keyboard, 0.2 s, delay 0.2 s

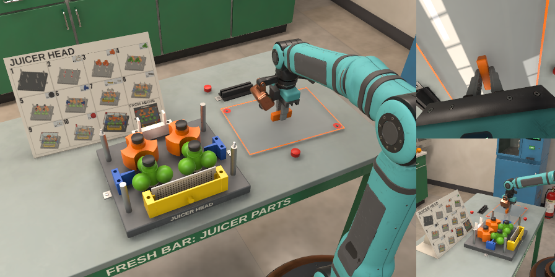R 228 859 1035, 0 100 0, 35 0 -94, 18. Base. Camera 884, -1 68 73, 100 1 0

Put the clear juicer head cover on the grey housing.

> a18 r44 s12 x18
